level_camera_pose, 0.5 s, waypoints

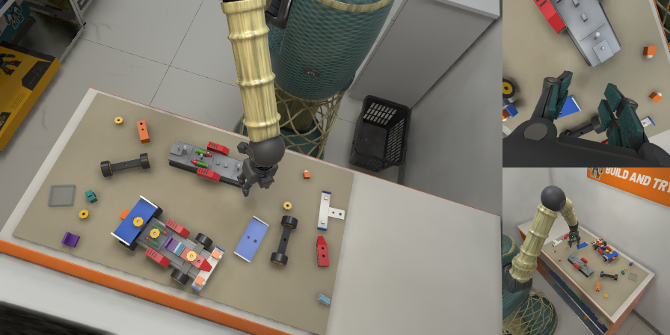R 112 948 373, -1 100 1, 92 0 40, 55. Base. Camera 1083, 10 91 41, 99 -11 0
R528737343499600501592500540055 B500500500

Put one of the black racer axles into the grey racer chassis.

R549740314500600501599500483055
